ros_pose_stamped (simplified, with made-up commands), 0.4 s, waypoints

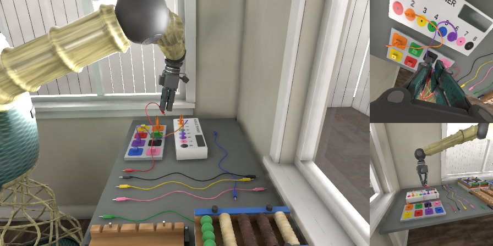R 697 26 193, -21 3 -98, -16 -99 1, 11. Camera 391 -962 574, 34 85 -41, 93 -38 -2
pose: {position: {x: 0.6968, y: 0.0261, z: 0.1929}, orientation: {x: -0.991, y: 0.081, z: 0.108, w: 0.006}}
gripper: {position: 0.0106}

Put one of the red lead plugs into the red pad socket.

pose: {position: {x: 0.6330, y: 0.1136, z: 0.1549}, orientation: {x: -0.951, y: 0.058, z: 0.303, w: 0.014}}
gripper: {position: 0.0000}
